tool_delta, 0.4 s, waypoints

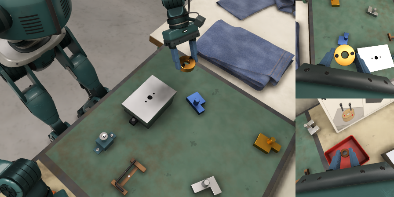R -145 675 20, 35 78 -51, -82 0 -57, 25. L 177 612 545, 31 80 -52, -86 0 -52, 60. Base. Camera 746, 6 84 54, 100 -7 0

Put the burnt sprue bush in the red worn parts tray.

R493500508500499500515 L500500499500500501490 B500501500
